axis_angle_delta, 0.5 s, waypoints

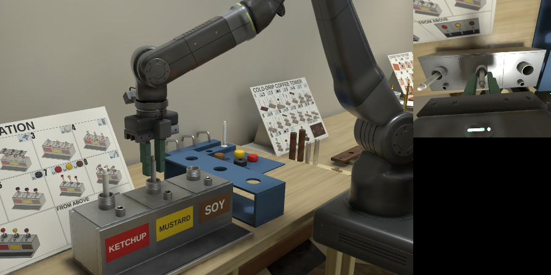R 401 417 173, 0 0 -100, -3 -100 0, 23. Base. Camera -300 997 503, 66 -70 -28, -73 -69 1

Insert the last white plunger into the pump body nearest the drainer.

position: 0.0 0.0 2.3; gripper: 3.0
